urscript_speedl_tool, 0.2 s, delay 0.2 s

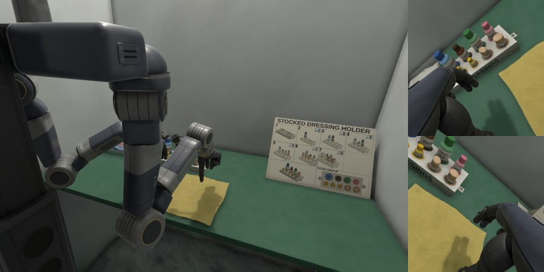R 21 439 737, 1 100 3, 33 -3 94, 80, tips 15 -1 124, 24 94 126, 6 94 125, -10 40 66, -22 39 60. L -184 436 809, 0 100 2, -33 2 -95, 79, tips 15 0 124, 23 -94 125, 6 -94 125, -10 -40 66, -21 -39 59. Base. Camera 541, 1 36 93, 100 -3 0

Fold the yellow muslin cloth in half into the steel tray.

speedl(in_tool([-0.001, -0.002, -0.001, 0.00, 0.00, 0.00]), a=5) # right
rq_move(43) # right
set_thumb([0.000, 0.000, 0.000]) # right
set_index([0.000, 0.000, 0.000]) # right
set_middle([0.000, 0.000, 0.000]) # right
set_ring([0.000, 0.000, 0.000]) # right
set_little([0.000, 0.000, 0.000]) # right
speedl(in_tool([0.001, 0.003, -0.001, 0.00, 0.00, 0.00]), a=5) # left
rq_move(44) # left
set_thumb([0.000, 0.000, 0.000]) # left
set_index([0.000, 0.000, 0.000]) # left
set_middle([0.000, 0.000, 0.000]) # left
set_ring([0.000, 0.000, 0.000]) # left
set_little([0.000, 0.000, 0.000]) # left
set_base([-0.002, -0.110, 0.00])
